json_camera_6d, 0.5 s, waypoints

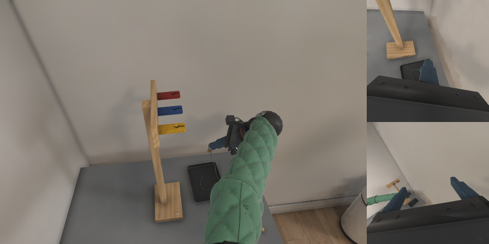R 891 -313 541, -83 -28 49, 56 -48 68, 110. L 108 85 846, -71 36 61, 29 -64 71, 0. Camera 828, -4 -75 -66
{"right": {"position": [0.891, -0.313, 0.541], "rotation": [-0.042, -0.832, -0.554, 0.561, -0.478, 0.676], "gripper": 0.110}, "left": {"position": [0.108, 0.085, 0.846], "rotation": [-0.646, -0.682, -0.343, 0.291, -0.636, 0.715], "gripper": 0.000}}

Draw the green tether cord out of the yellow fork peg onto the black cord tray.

{"right": {"position": [0.890, -0.314, 0.541], "rotation": [-0.041, -0.831, -0.554, 0.561, -0.478, 0.676], "gripper": 0.110}, "left": {"position": [0.070, 0.120, 0.907], "rotation": [-0.654, -0.678, -0.335, 0.298, -0.639, 0.709], "gripper": 0.000}}
